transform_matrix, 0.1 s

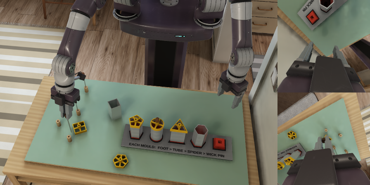R 612 -332 1042, 22 -6 -97, -26 -97 0, 12. L 447 283 1047, 1 -1 -100, -74 -68 0, 69. Base. Camera 1287 50 2018, -64 -10 -76, -15 99 0
right matrix: 0.939 -0.262 0.225 0.612 -0.254 -0.965 -0.064 -0.332 0.234 0.003 -0.972 1.042; gripper: 0.012
left matrix: 0.676 -0.737 0.013 0.447 -0.737 -0.676 -0.008 0.283 0.015 -0.004 -1.000 1.047; gripper: 0.069
base: 0.000 0.000 0.000

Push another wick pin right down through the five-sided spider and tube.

right matrix: 0.940 -0.261 0.220 0.599 -0.253 -0.965 -0.063 -0.286 0.229 0.003 -0.973 1.066; gripper: 0.000
left matrix: 0.651 -0.759 0.000 0.434 -0.759 -0.651 -0.001 0.294 0.001 0.001 -1.000 1.044
